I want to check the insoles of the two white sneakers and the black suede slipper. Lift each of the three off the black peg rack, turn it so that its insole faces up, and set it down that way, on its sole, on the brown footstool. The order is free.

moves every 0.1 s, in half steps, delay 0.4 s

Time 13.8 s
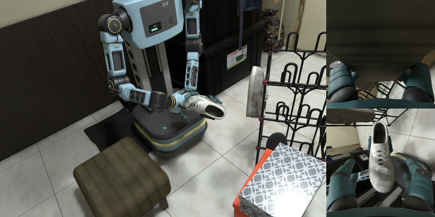C538 R501673467552562558450578461110t519437631i519563631m481563631r481437631e422648492 L533701484549488414451578461068t519540631i519455632m481454631r481542631e521653582

R529534535t500504500
R536542542t500504500i500496500m500496500r500504500
R542548549t500504500i500496500m500496500r500504500
R543550550t500504500i500496500m500496500r500504500
R543550550500500500500t500504500i500496500m500496500r500504500
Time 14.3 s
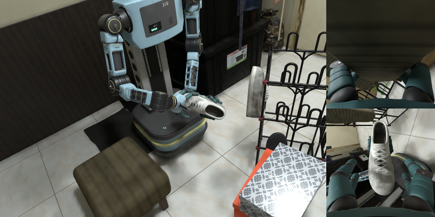C538 R503675470552562558450578461101t519441631i519559631m481559631r481441631e422648493 L533701483549489414450578462068t519540631i519455632m481454631r481542631e521653583

R542550549t500504500i500496500m500496500r500504500
R536542542t500504500i500496500m500496500r500504500
R529534535t500504500i500496500m500496500r500504500
R518522523t500504500i500496500m500501500r500499500
Rt500504500i500496500
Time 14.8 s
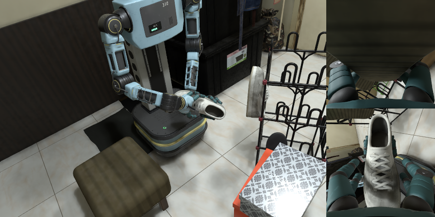C538 R512686480552562559450578462089t519447631i519553631m481553631r481447631e427650498 L533701484549489414450578461068t519540631i519455632m481454631r481542631e521653583

Rt500504500i500496500m500499500 L500498500
Rt500504500i500496500m500499500
Rt500499500i500496500
Ri500496500
Ri500496500
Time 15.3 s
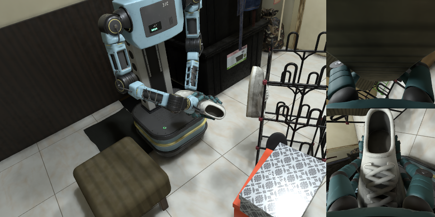C538 R516690484552562559450578461079t519453631i519548631m481554631r481446631e429651501 L533701484549488414450578462068t519540631i519456632m481455631r481542631e521653583

Ri500495500
R499498502
Rt500505500i500492500m500490501r500509501
Rt500517499i500476497m500473500r500526500
Rt500527497i500461491m500458496r500542496
Rt500528497i500458489m500455494r500545494 L500500500500500500500t500486499i500517500m500522499r500478498
Lt500499500i500499500m500499500r500499500
Rr500543494 Lt500502500i500498500m500498500r500502500
Lt500504500i500496500m500496500r500504500
Lt500512500i500491500m500490500r500510500
Lt500520499i500480499m500481499r500521499
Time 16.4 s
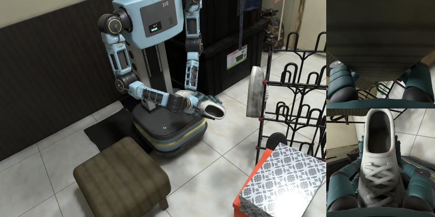C538 R516690484552562558450578461070t519455631i519541631m481551631r481449631e429651501 L533701484549489414450578462069t519540631i519455632m481454631r481542631e521653583

Lt500518500i500478498m500487500r500516500
Lt500510500i500481497m500494500
Lt500502500i500489497r500502500
Lm500501500
Li500502501
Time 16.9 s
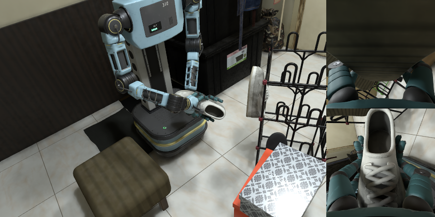C538 R516691484552562558450578461069t519455631i519541631m481551631r481450631e429651501 L533701484549488414450578461108t519560631i519436631m481438631r481560631e521653582

Li500505502
Li500507503
Li500508503
Li500507502
Li500507502
L494500508
L486502524i500504501
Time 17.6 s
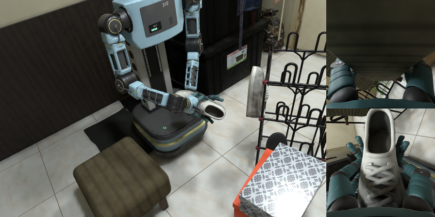C538 R516691484552563558450578461069t519455631i519541631m481551631r481450631e429651501 L533701484549488414450578461112t519562631i519428629m481438631r481562631e521653583

R492502497498500499500 L472504547
R476510488494504498500 L462508569
R454520478486506495500 L455508578499498504500i500502500
R432532468479510495500 L456508577498494513500
R412542458472512495500 L467506562498488523500e477494540
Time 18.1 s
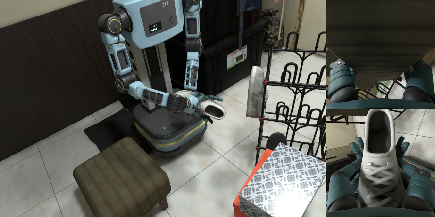C538 R516691484552562558450578461069t519455631i519541631m481551631r481450631e428651501 L532701486549489414450578462110t519562631i519436631m481438631r481562631e520653585

R397548452467516494500 L481502541497482532500
R386548450463516494500 L497500522495478538500
R382548449461516497500 L509498511494476540500
R379546450460518499500 L521498505491476540500
R378544452457518502500 L530498502491474540500
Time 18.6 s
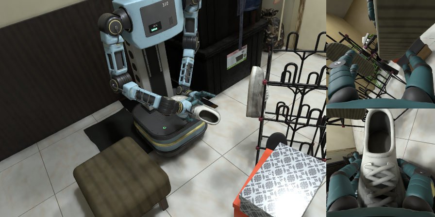C538 R505697478557567547450574455069t519455631i519541631m481551631r481450631e416651505 L524703500553493416445573459108t519562631i519438632m481438631r481562631e516652595

R376542455456518504500 L541496497490474539500
R374538456455518505500 L551496494488472538500
R375534459454520507500 L560494491487472537500
R377530460454520510500 L568494489485470536500
R380526465455520512500 L575492487486470534500
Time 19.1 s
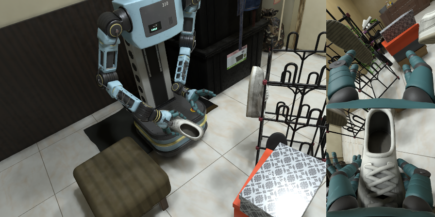C538 R481707467563575519445561442069t519455631i519541631m481551631r481450631e398646516 L527703502567506426435554446108t519562631i519438632m481438631r481562631e512650597

R384522468456520514500 L579492484484470533500
R386518472458522515500 L580490483484470533500
R389514474459522517500 L579488482483470532500
R391512478459522517500 L577486480482470533500e498504472
R396510481460520519500 L573484480480470532500e499504470
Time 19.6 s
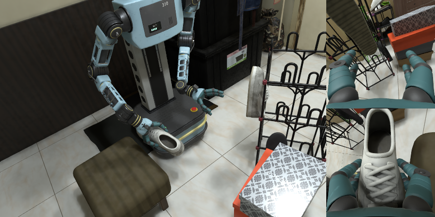C538 R458713459560579489436540435069t519455631i519541631m481551631r481450631e389641526 L539702500577517438436533430108t519562631i519438632m481438631r481562631e510650596

R411518484466518518500 L567482481481470531500
R433532488473514515500 L560482481483472527500
R457544495483510510500 L549484485486478524500
R480550498 L538486487487482518500
R490542500 L525490493491488513500
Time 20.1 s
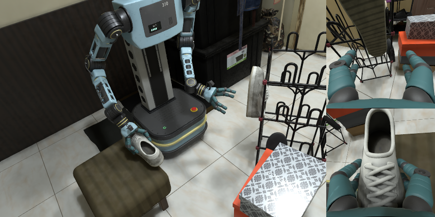C538 R435717452548577458423513437069t519455631i519541631m481551631r481450631e385635537 L555700496583529452448510415108t519562631i519438632m481438631r481562631e510651591

R496526502499502502500
hold
hold
hold
hold
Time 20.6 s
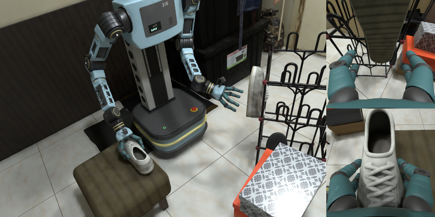C538 R425725450540574445419500441069t519455631i519540631m481551631r481450631e385635536 L565698493584539462461493408108t519562631i519438632m481438631r481562631e508651586

R500502500
R500506500
R500510500
R499512502
R500512503 L502500501
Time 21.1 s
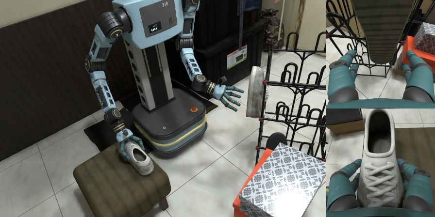C538 R425727450539574445419500442069t519455631i519540631m481551631r481450631e385636535 L566697493584539462462492408108t519562631i519438632m481438631r481562631e508651585

R500512503
R499512502
R500498500500500500500
hold
R500498500
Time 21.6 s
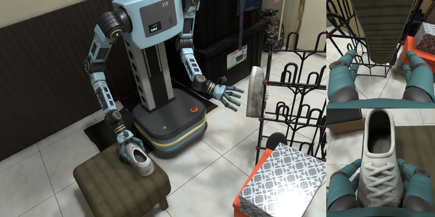C538 R425729450539573444419499442069t519455631i519540631m481551631r481450631e385636533 L566697493584539462462492408108t519562631i519438632m481438631r481562631e508651585

hold
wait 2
R500498503503500500500t500524498i500463491m500460496r500539496 L513506495t500497501i500501500m500502500r500498500
Rt500511500i500483498m500482501r500518501 L530514489t500494501i500504500m500504500r500496500
Rt500499500i500501500m500501500r500499500 L546522483t500495500m500504500r500496500
R500500500t500497500i500503500m500503500r500497500 L558528480t500496500i500504500m500504500r500496500
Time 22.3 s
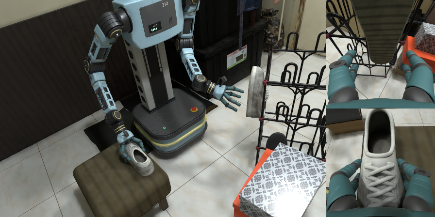C538 R425729450539573444419499442069t519455631i519540631m481551631r481450631e385636533 L566697493584539462462492408108t519562631i519438632m481438631r481562631e508651585

Rt500496500i500504500m500504500r500496500 L562528477t500497500i500503500m500504500r500496500
Rt500486500i500519500m500512500r500488500 L563528476t500496500i500503500m500504500r500496500
Rt500482499i500524499m500513500r500486499 L556526478t500496500i500503500m500504500r500496500
R499496502t500488500i500518500m500508500r500490500 L547522482t500501500i500503500m500504500r500497500
R498484506i500507499m500501500r500499500 L531514490t500502500i500503500m500504500r500497500
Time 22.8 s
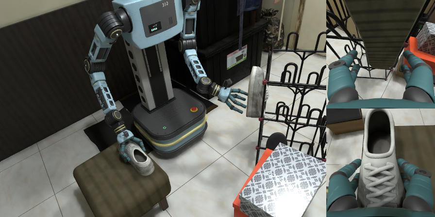C538 R425729450539574445419500442076t519451631i519543631m481554631r481446631e385636533 L574702490584539462463492408096t519556631i519443632m481443631r481557632e514652580

R494470508 Li500503500m500504500r500496500
R491450513t500501500r500503500 Lm500504500
R489436516502500501500 Li500503500m500504500r500502500
R488426521 Li500503500m500504500
R486420520 Lm500504500
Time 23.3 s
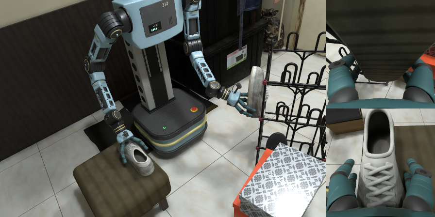C538 R425727451539574445419500442111t519436631i519563631m481564631r481436631e385635535 L583706486584539462462492408092t519556631i519447632m481449631r481552632e520652574

R486420520 Li500503500m500504500
R486424520 Li500503500m500504500
R490436518 L502500501i500503500m500504500r500501500
R493450514 Li500503500m500504500
R496468509 Li500503500m500504500
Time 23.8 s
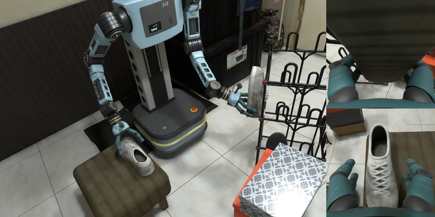C538 R422713454539575446418500442110t519437631i519563631m481563631r481437631e383629545 L583706486584539462462492408089t519556631i519451632m481454631r481554631e520652574

Li500503500m500504500
Li500504500m500504500r500501500
Lm500504500
Li500504500m500499500
Li500504500
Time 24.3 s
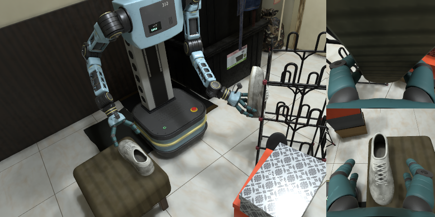C538 R420703457539574446419500442110t519437631i519563631m481563631r481437631e382624550 L583706486584539462462492408085t519556631i519455632m481459631r481555631e520652574

Lr500501500
Li500504500
Li500504500
Li500504500
Li500500499r500501500
Lt500489502i500514498m500515499r500485502
Lt500478501i500530493m500531494r500467500
Lt500469500i500541487m500541488r500455496
L499498502i500541486m500541487r500460496
L495486504t500476500i500542485m500542486
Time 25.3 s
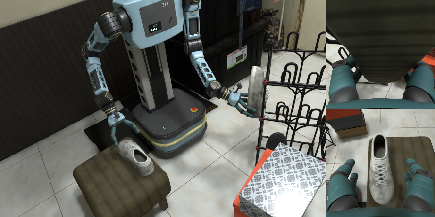C538 R420703457539574446419500442110t519437631i519563631m481563631r481437631e381624550 L583706486584539462462492408077t519555631i519462631m481460631r481555632e520652574

L488472506i500541486
L483456507i500540487
R502498501501500498500 L480444508
R506494502505498496500 L482442509
R515488503512498494500 L483442507i500541486e478498524
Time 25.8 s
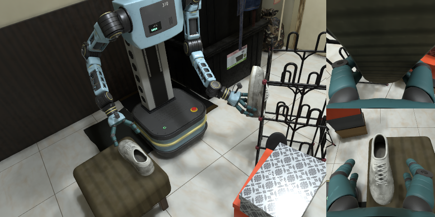C538 R420703457539574446419500442110t519437631i519563631m481563631r481437631e381624550 L583705486584540463463492407070t519549631i519463631m481461632r481549632e520652574

R525480505518496491500 L484440509
R537472506526494487500 L482442509
R546464508533494484500 L478444511
R552458509537492482500 L474450513e486498524
R554452510540492481500 L465460515499500497500e487498525
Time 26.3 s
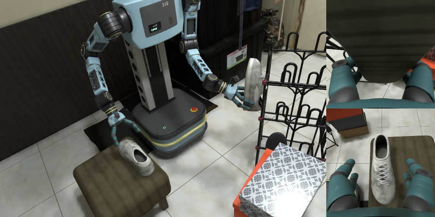C538 R422702457542576450419506441110t519437631i519563631m481563631r481437631e381623549 L579693488584540462462492408070t519549631i519463631m481461632r481549632e513652580

R555448512541492483500 L457472516502502497500e486498527
R554446513543492484500 L446484511505506493500
R553442515543492484500 L439494504506512487500
R552440517543490484500 L432500499510518482500
R553436518542490485500 L424502493510522478500
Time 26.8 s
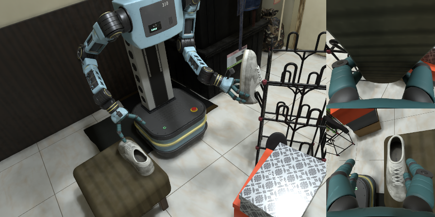C538 R433694460553580473424530442110t519437631i519563631m481563631r481437631e376624541 L573684491584539462462492408070t519549631i519463631m481461632r481549632e509651585

R551434518544490486500 L415506489513526475500
R550432520545492488500 L408508485512528472500
R550430520545492488500 L405510483512532469500
R548428521542492488500 L406512481512534469500
R544430521538492490500 L406514478510534468500
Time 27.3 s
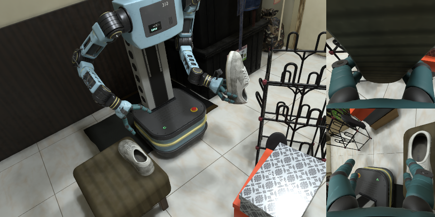C538 R444681463562578501432555451110t519437631i519563631m481563631r481437631e373625529 L558684490583532454451504413070t519549631i519463631m481461632r481549632e507650590

R538436519536492491500 L408516475509534470500
R530448516529492493500 L412518473507534469500
R522462513522494496500 L415518472507536469500
R513476509514496498500 L418518475506536467500
L421516474506536467500
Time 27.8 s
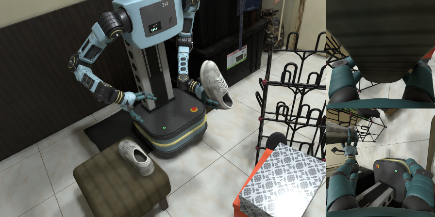C538 R453667468567569526439572467110t519437631i519563631m481563631r481437631e373626516 L538686485576518438435524427070t519549631i519463631m481461632r481549632e508651590

L424516476503534468500
L426512477501534467500e520504468
L428510481498534467500
L431508484497534466500
L433506488497534466500
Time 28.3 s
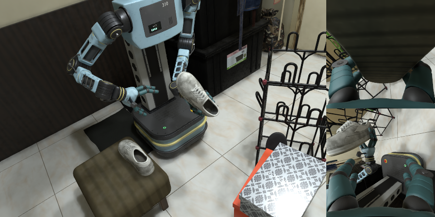C538 R456662470568565535441576473110t519437631i519563631m481563631r481437631e373626512 L521689479561504421428543446070t519549631i519463631m481461632r481549632e511651586

L435506489495534465500
L438502491492532465500
L440500492492532465500
L446498494490528469500
L452498496492526473500
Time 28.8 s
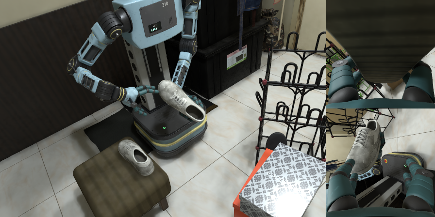C538 R456662470568565535441576473110t519437631i519563631m481563631r481437631e373627512 L507691476543491410430559460070t519549631i519463631m481461632r481549632e513652580

L463496497493522478500e512498472
L472496498494516484500e515498479
L484496499497510491500i500542486r500463496e511498484
Le506500492
hold
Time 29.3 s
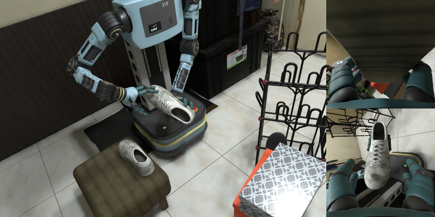C538 R456662470568565535441576473110t519437631i519563631m481563631r481437631e373627512 L494691474519477405438573470070t519549631i519463631m481461632r481549632e515651573

hold
hold
R511510508t500505500i500494500m500496500r500505500
R524520514
R540534520t500505500m500496500 L502500501500500503500
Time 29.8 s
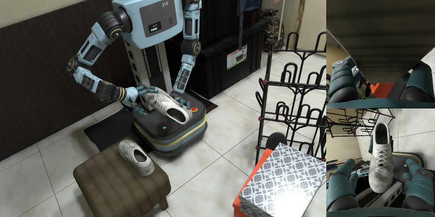C538 R456662470568565535441576473110t519437631i519563631m481563631r481437631e373626512 L491691474512474404441576472070t519549631i519463631m481461632r481549632e517651570

R549544524t500505500i500495500m500496500r500504500
R553550529t500505500i500495500m500496500r500504500
R556552532t500505500i500495500m500496500r500504500
R556552532t500505500i500495500m500496500r500504500
R555550529t500505500i500495500m500496500r500504500
R548544526t500505500i500495500m500496500r500504500
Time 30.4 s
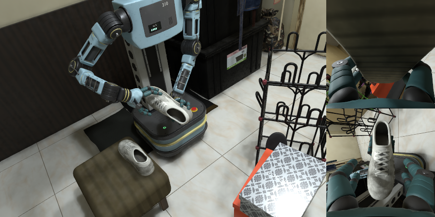C538 R463668473568565535441576473095t519444631i519556631m481558631r481443631e376629511 L492691474512474404441576472070t519549631i519463631m481461632r481549632e517651570

R538534522t500505500i500495500m500496500r500504500
R524522514t500505500i500495500m500501500r500504500
Rt500505500i500495500r500504500 Li500541487
Rt500505500i500499500r500499500
R502500504t500505500r500499500
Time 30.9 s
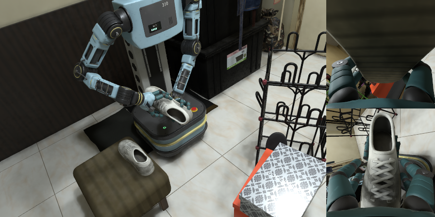C538 R474679478568565535441576473081t519452631i519549631m481554631r481449631e381634510 L492691474512474404441576472069t519549631i519463631m481461632r481549632e517651570

Rt500505500 Li500542486
Rt500505500
Rt500505500
Rt500501500i500497501m500498500r500502500
Rt500510499i500480500m500481502r500518501
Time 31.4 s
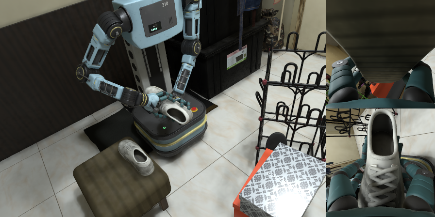C538 R476681480568565535441576473073t519459631i519549631m481556631r481448631e382635510 L492691474512474404441576472069t519549631i519463631m481461632r481549632e517651570

Rt500520496i500464496m500464500r500534498
Rt500528493i500454491m500453496r500544493
Rm500455495
Lt500489500i500522496m500522496r500481500
Rt500526494 L500498500500498500500t500499500i500499500m500499500r500501500
Lt500502500i500498500m500498500r500502500
Lt500504500i500496500m500496500r500504500
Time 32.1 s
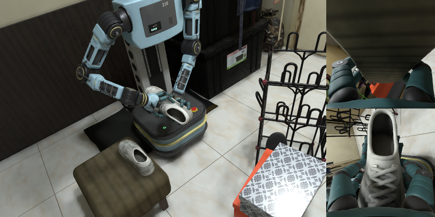C538 R476681480568565535441576473067t519464631i519547631m481553632r481452632e382635510 L492691474512474404441576473069t519549631i519463631m481461632r481549632e517651570

Lt500510501i500484500m500484500r500511501
Lt500514500i500475499m500477499r500516499
Lt500514499i500481499m500483499r500511499
Lt500509498i500490499m500492499r500502498
Lt500504499i500498500r500496499
hold
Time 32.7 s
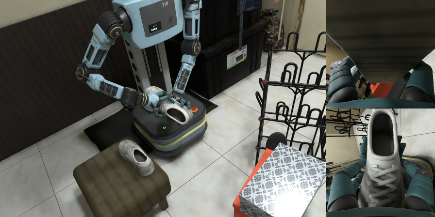C538 R476681480568565535441576472067t519464631i519547631m481553632r481452632e382635511 L492691474512475404441576472095t519561631i519449632m481447632r481560633e517651570

Lt500498501r500498500
Lt500497501
Lt500495502
Lt500495502
L499500509t500495502
L496504527t500496501
R493502495497502500500 L495510550t500496501
R481506485492502501500 L490518574
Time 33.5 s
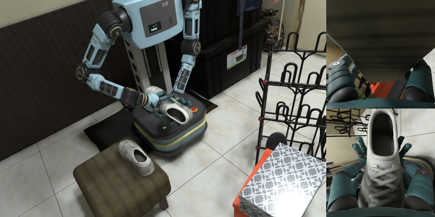C538 R476681480568565535441576472067t519464631i519547631m481553632r481452632e382635511 L492691474512475404441576472112t519567630i519439631m481440631r481560631e517651570

R463514469484504501500 L501516576499500504500t500499500
R444522454476504500500 L525504559500500510500t500500499
R426530441467506502500 L554484523502500518500
R413536432461506504500 L579466484503502524500t500498500
R404538428457506506500 L593452457502502528500t500498500
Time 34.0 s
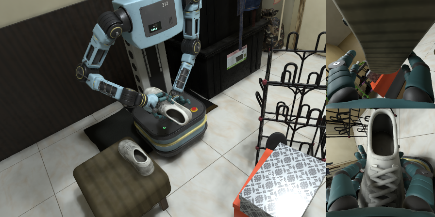C538 R473682478568566532441575470067t519464631i519547631m481553632r481452632e381634511 L490693484513475404441576472108t519564631i519439631m481440631r481560631e517652577

R398538426455508508500 L600442440504502529500e575496518
R395538427456508511500 L601438436505502531500e571494513
R391536429455510512500 L601434436507502532500e566490510
R390536431455510515500 L599432438509502533500e559488509
R389534435455510515500 L597430438509504533500
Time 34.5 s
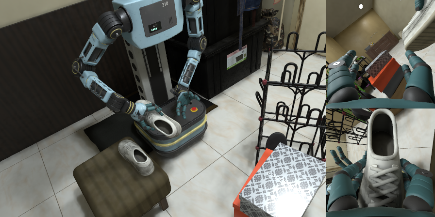C538 R456689463568573511438564454067t519464631i519547631m481553632r481452632e376630517 L506687481516480403429566475105t519561631i519439631m481440631r481560631e530652586

R388532437456510518500 L597428438507504532500
R389530440456510518500 L595426437507506532500
R388528444456512521500 L595426437507508532500
R390528448458512522500 L595424437505510531500
R394526453460512523500 L594424439504512529500e544484472
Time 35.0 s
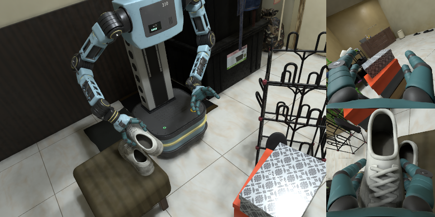C538 R434697449561578483430542442067t519464631i519547631m481553632r481452632e374627524 L526674468517490402415549480105t519560631i519439631m481439631r481560631e542650587

R405522458464512521500 L592424437502512528500e545482463
R419516466469510520500 L588422437501508527500e551476455
R437512475475508514500 L585418435501502527500
R455506484483506510500 L578418437501494523500
R476502493491504506500 L564424442501486520500
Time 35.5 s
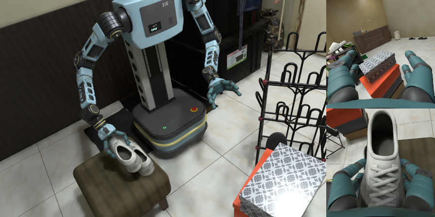C538 R412704437547576456422514439067t519464631i519547631m481553632r481452632e376629530 L545659454512497401405530488105t519560631i519439631m481439631r481560631e551647583

R490498498 L550438452504480515500
L534452465505480511500
L520468478503484507500
L510482490
hold
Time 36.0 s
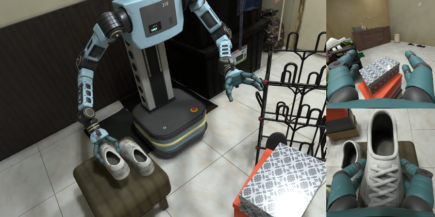C538 R403706433540574446419501441067t519464631i519547631m481553632r481452632e378630531 L559645442515499401402516486105t519560631i519439631m481439631r481560631e561641573

L502496501500498500500
hold
hold
hold
hold
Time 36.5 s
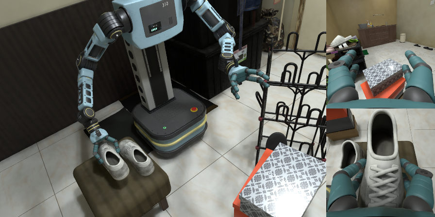C538 R402705433540574446419501442067t519464631i519547631m481553632r481452632e378630531 L563639438523502403403512477105t519560631i519439631m481439631r481560631e564637567

hold
R502494501 L500498503
hold
Rt499525494i501456490m501456495r501542493
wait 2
R499512502
R499530502
R499554502
R500570503
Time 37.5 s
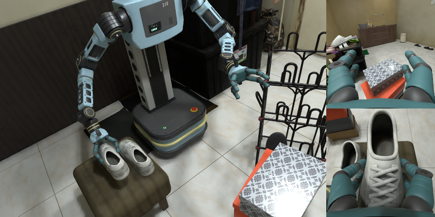C538 R403705433540574446419501442067t518464631i519547631m481553632r481452632e378630531 L563639438523502403403513477105t519560631i519439631m481439631r481560631e564637567

R499578504
R499578504
R500568503
R500556503
R500540503
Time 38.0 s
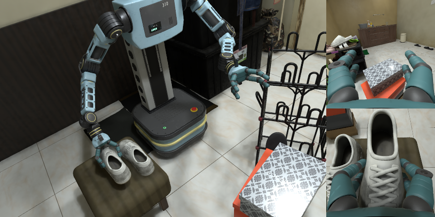C538 R403716433540574446419501441067t518464631i519547631m481553632r481452632e382635528 L563639438523502403403513477105t519560631i519439631m481439631r481560631e564637567

R499526502
R499514502
Ri501456491m501457496r501542493 L499498502
hold
hold
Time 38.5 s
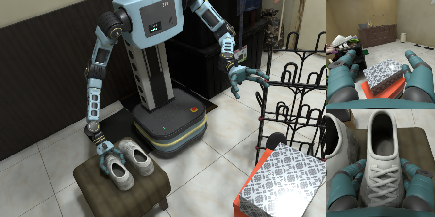C538 R403728433540574446419501441067t518464631i519547631m481553632r481452632e389641523 L563639438523502403403513477105t519560631i519439631m481439631r481560631e564637567

R500500500500500500500
hold
hold
hold
R500498500500500500500
